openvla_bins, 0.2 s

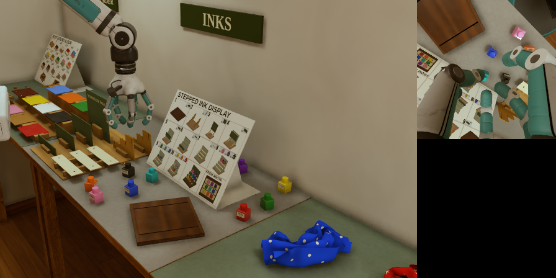R -239 -55 1385, -1 92 38, -37 -36 86, 23, tips 0 -18 147, 45 -14 147, 12 16 147, -12 16 147, -45 -14 147. Base. Camera 1617, 0 -92 -38

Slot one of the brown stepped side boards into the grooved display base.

128 128 128 128 128 128 36 128 128 128 128 128 128 128 128 128 128 128 128 128 128 128 134 114 148
